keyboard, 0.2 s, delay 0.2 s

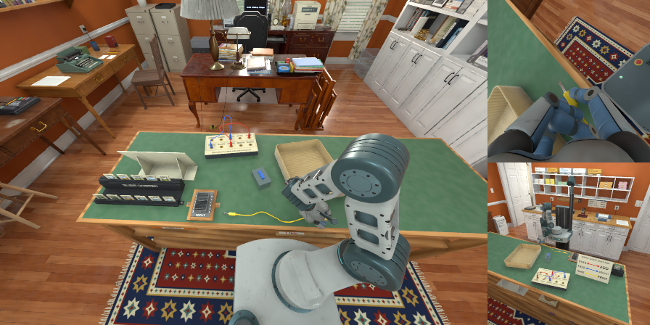R 340 698 257, 62 78 -5, -78 62 6, 0, tips 0 20 131, 13 0 160, 0 -19 96, -13 0 160. Base. Head 1 51. Camera 753, 0 77 63, 100 0 0

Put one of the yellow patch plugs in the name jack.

-
